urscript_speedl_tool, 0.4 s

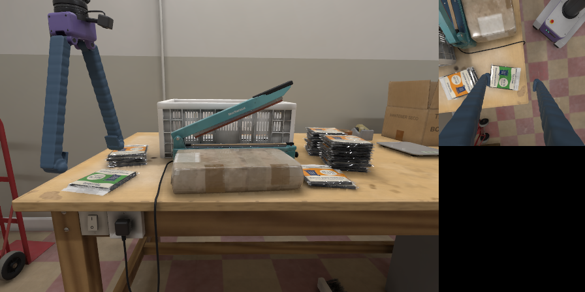R -318 155 556, 1 100 0, -21 0 -98, 172. Camera 997, 0 23 97, 100 -1 0

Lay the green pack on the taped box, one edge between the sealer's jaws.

speedl(in_tool([0.001, -0.031, 0.012, 0.00, 0.00, 0.00]), a=5)
rq_move(24)
